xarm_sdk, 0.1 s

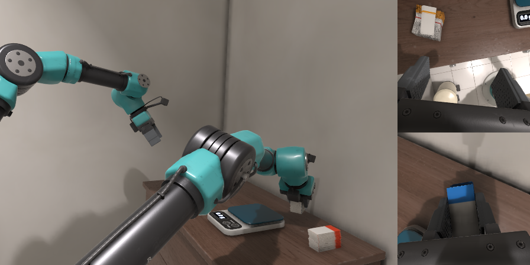R 936 -140 1017, 64 13 -76, 19 -98 -1, 35. L 721 319 1170, 40 -39 -83, -68 -73 1, 94. Camera -21 -565 1353, 73 67 -13, 68 -74 4
right.set_servo_cartesian([935.5, -139.9, 1017.0, -179.3, -40.7, 10.3])
right.set_gripper_position(317)
left.set_servo_cartesian([721.3, 318.7, 1170.5, 179.4, -34.0, -42.9])
left.set_gripper_position(850)

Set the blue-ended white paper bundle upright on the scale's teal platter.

right.set_servo_cartesian([921.3, -130.2, 1059.9, -179.7, -40.8, 8.5])
right.set_gripper_position(190)
left.set_servo_cartesian([721.2, 318.6, 1170.5, 179.4, -34.0, -42.9])
